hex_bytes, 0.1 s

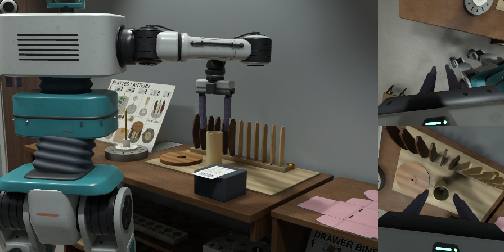R 93 327 1666, 0 100 0, 89 0 -46, 80. L -613 174 1658, 0 100 0, 92 0 -39, 30. Base. Camera 482, 0 19 98, 100 0 0

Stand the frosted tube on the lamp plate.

80280087A8008008005F3800800800800800800C49800800800
